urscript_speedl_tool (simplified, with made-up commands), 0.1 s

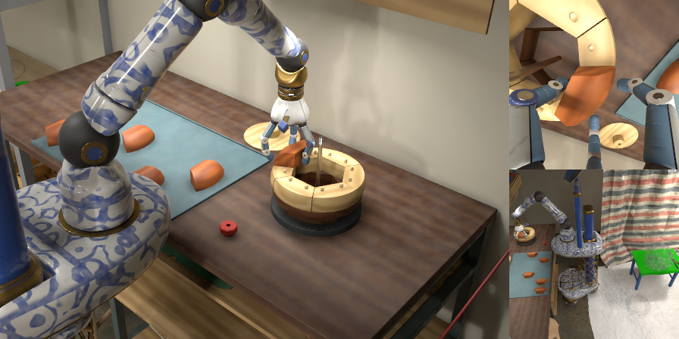R 92 794 1310, 1 100 -2, -73 2 68, 79, tips 0 -51 147, 40 23 146, -40 24 147. Base. Camera 918, 1 54 84, 100 -1 0

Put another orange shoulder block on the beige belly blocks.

speedl(in_tool([-0.002, 0.000, -0.041, 0.00, 0.00, 0.00]), a=5)
rq_move(114)
set_thumb([0.000, 0.000, 0.000])
set_index([0.000, 0.000, 0.000])
set_middle([0.000, 0.000, 0.000])
set_base([0.000, 0.000, 0.00])
